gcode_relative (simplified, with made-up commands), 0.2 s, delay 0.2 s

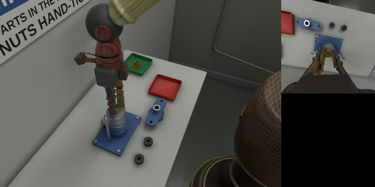R 544 380 148, 0 1 -100, -40 92 1, 23. Camera 229 692 670, 39 -56 -73, -82 -57 0

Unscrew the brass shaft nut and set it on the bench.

G91 G1 X-4.0 Y4.3 Z23.9 A0.1 B-0.1 C-1.5 S18.6
